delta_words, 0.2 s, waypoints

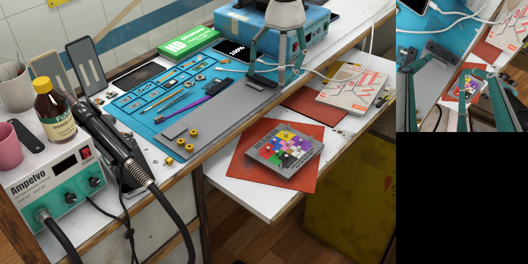R 157 512 754, 2 100 -3, 73 -3 -68, 56, tips 0 -89 200, 6 3 200, -6 4 200. Base. Camera 1339, -5 65 76, 100 8 0

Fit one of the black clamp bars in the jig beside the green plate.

R left 4 down 6 away 23 cw 3 open 4t500493498i500500500m500500500 B500500500
